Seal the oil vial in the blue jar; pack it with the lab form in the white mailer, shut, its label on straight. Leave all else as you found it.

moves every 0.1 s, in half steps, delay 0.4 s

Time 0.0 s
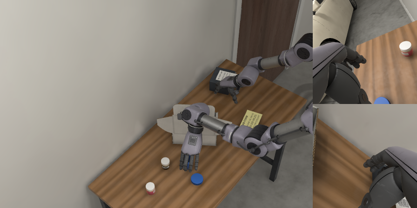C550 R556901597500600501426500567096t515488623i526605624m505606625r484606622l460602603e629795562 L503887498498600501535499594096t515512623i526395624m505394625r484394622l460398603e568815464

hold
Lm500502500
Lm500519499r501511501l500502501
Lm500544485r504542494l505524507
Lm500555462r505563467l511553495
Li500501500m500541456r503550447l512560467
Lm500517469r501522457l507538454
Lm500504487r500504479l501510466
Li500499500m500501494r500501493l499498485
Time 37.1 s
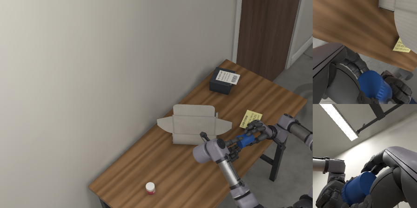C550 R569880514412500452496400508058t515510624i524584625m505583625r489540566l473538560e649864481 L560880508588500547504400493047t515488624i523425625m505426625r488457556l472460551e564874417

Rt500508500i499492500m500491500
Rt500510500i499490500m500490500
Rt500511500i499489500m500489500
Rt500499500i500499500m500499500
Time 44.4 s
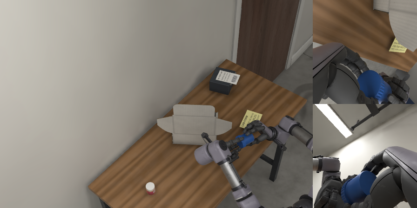C550 R569879515411499454496401510055t515512624i524582625m505582625r489540566l473538559e650865480 L560880509588500548504400492047t515487625i523424626m505425626r488457556l472460551e565875417

hold
hold
hold
Rt500504500i500496500m500496500 L500500500
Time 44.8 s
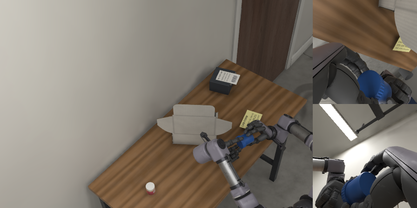C550 R569880514412500453496400509055t515512624i524582625m505582625r489540566l473538559e649864481 L560880509588500547503400493047t515487624i523424625m505425626r488457556l472460551e564874417

Rt500507500i499493500m500493500
Rt500510500i499490500m500490500
Rt500511500i499489500m500489500
Rt501505500i500498500m500498499 Lt504470493i499518496m499515495
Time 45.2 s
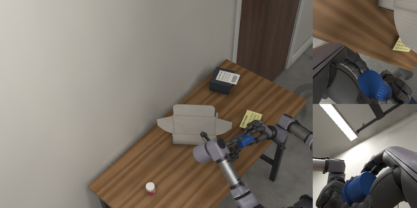C550 R569880514412500452495400509053t515513624i524581625m505581625r489540566l473538559e649864481 L560880509588500547503400493047t515487624i523424625m505425626r488457556l472460551e564874417

Rt502517496i500494498m500493497r500501498l500500498
Rt503529492i499488497m500488495r500500497
Rt502531491i499485497m500485495r500500497l500500497
Rt502531491i499483497m500483495r500500497
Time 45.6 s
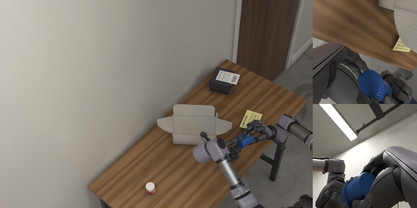C550 R569879514412500452496400509043t514517625i523574626m505575626r489540566l473538559e649864481 L560880509588500547504400493047t515487624i523424625m505425626r488457556l472460551e564874417

Rr500500497l500500498
Rr500500497l500500498
Rr500500497l500500498
hold
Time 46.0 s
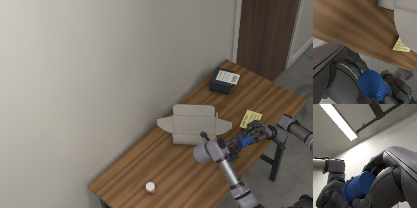C550 R569880514412500452495401509041t515520624i523575625m505576625r489540562l473538556e649864481 L560880509588500547504400493047t515487624i523424625m505426625r488457556l472460551e564874417

Rr500501497l500501498
hold
hold
Rr500501499l500501498
hold
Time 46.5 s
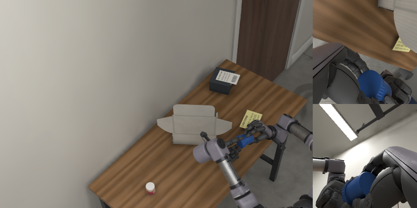C550 R569880514412500452495401509041t515519624i523575625m505576625r489540558l473538554e649864481 L560880509588500547504400493047t515487624i523424625m505426625r488457556l472460551e564874417

hold
R500502500475500486500 L500500500525500512500
R500500500450500473500 L500500500552500527500
R504504495432500463500 L504502495568500537500t501470493i499518496
R501502496421502458500 L503500497579498542500
R498500499412502453500 L499496502588498545500
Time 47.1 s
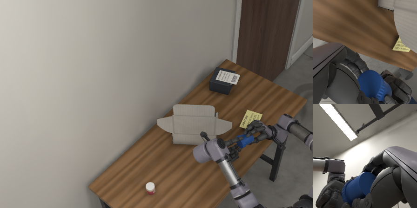C550 R569879514412500452495401510041t514519624i523575625m505576625r488542556l472539551e651866479 L560880509588500547504400492047t516487624i523424625m505426625r488457556l472460551e565875416

R499502497410502452500 L502496501588500545500
R499504497416502454500 L503498499585500544500
R499502502418502455500 L502496501585500544500
R499500504419504457500 L502496501583500542500
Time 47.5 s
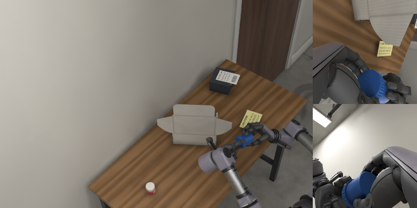C550 R569879514413501451469422554041t513520624i523575625m505576625r488542556l472540551e661880459 L560880509588500547529421446047t516486624i523423625m505425625r488457556l472460551e573881405

R497500503419504457500 L502498501583500542500
R497500501420502455500 L500500500583500542500
R497500503416500454500t505533491m500486496r500501500l500501500 L500500500585500544500
R497498503416500454500 L500500500583502543500
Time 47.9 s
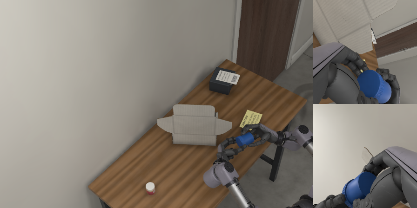C550 R569880513413500451453477585041t514519624i523574625m505575625r488542556l472540551e662884444 L560880509588501547545476414047t515486624i523423625m505425625r488457556l472460551e573884396

R497498503420500455500 L500498500579500540500
R497496503436500465500 L498498499567500534500
R497498501450500473500 L498500499550500527500
R498500499459500478500 L501500498539502521500
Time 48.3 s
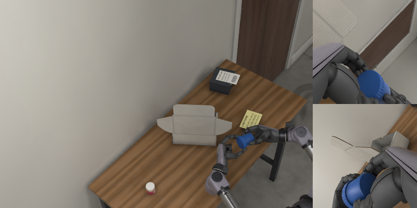C550 R569880513412499453456541580041t513518624i523573625m505575625r488543556l472540551e653883441 L560880509588501547543539419047t515487624i523424625m505425625r488457556l472460551e562882396

R500500500462498480500 L501502498536502520500
R499498502462498480500t508533490m500485495 L500500500538500520500
R499498504462498480500 L500500500538500520500
R499498502463500478500 L500500500538500520500
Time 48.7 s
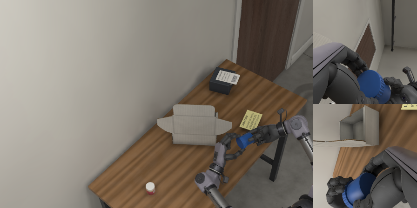C550 R569880514412499453470578555041t513518624i523573625m505575625r488543556l472540551e648880447 L560880509588500547530577444047t515487624i523424625m505425625r488457556l472460551e554878405

R498498499462500480500t512532491m500483495 L500500500536502520500t497470494i499518497
R498498499471500484500 L500500500528502517500
R499500502478498489500 L500500500521502513500t493470493i499518496
R501500498502500501500 L500500500497500497500
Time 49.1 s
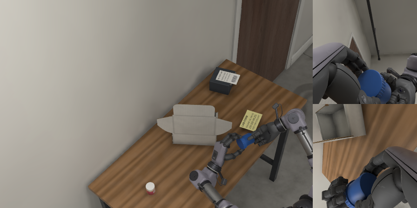C550 R569880514412499453482593532041t509519624i523573625m505576625r488543556l472540551e646878453 L560880509588499548519592466047t519487624i523424625m505427625r488457556l472460551e549872414

Rt509530491i499489497m500481494
R501502492505500504500t504527491m500480493
Li500517497
Rt501527491
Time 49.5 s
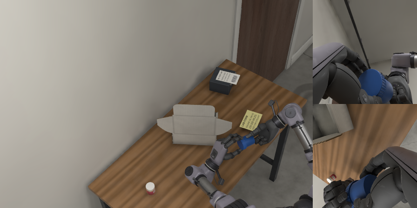C550 R569880514412500453491598517035t516523624i522569625m505577626r488543556l472540551e645876457 L560880509588500547510598482047t519487624i523424625m505427625r488457556l472460551e546867420

Rt500520494i499492498m500485496
R501500496t500507499i500497500m500495499
R503500499t501500500i500501500m500500501
Rt501500500m500501500 Lt499470494i500516497
